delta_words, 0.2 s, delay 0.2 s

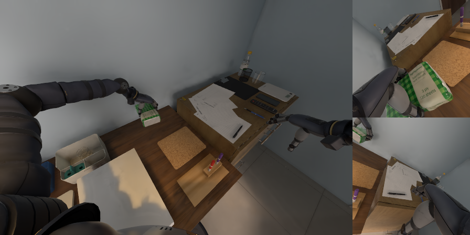R 409 381 275, -4 98 17, -23 -18 96, 96, tips 15 -12 123, 21 106 124, 4 106 125, -13 107 122, -28 104 102. L -166 489 518, -3 100 -2, -89 -4 -46, 77, tips 16 6 124, 21 -86 125, 4 -85 125, -13 -88 121, -28 -90 109. Base. Head 12 46. Camera 684, 0 72 70, 100 0 0

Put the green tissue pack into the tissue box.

R left 2 away 1 tipaway 0t500500500 L left 3 near 1 tipaway 0 close 15t499495501i500502500m500502500r500502500l500501500 B500500592 E500500
